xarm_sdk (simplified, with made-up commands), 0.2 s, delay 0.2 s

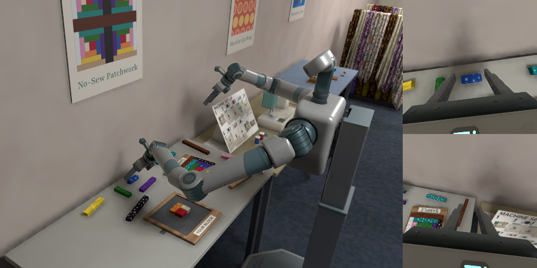R 695 -238 313, 57 0 -82, -1 -100 0, 45. L 836 284 48, 62 -3 -78, -5 -100 0, 88. Base. Camera -167 1520 1106, 40 -79 -46, -87 -48 7
right.set_servo_cartesian([694.9, -237.7, 312.6, 180.0, -34.7, -0.3])
right.set_gripper_position(298)
left.set_servo_cartesian([835.5, 283.6, 47.7, 179.9, -38.4, -2.7])
left.set_gripper_position(582)
base.move(0.0, 0.0, 0.0)

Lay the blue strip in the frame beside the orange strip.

right.set_servo_cartesian([695.2, -237.7, 312.5, 180.0, -34.7, -0.3])
left.set_servo_cartesian([835.5, 282.4, 28.8, 180.4, -38.2, -2.6])
base.move(0.1, 0.0, 0.0)
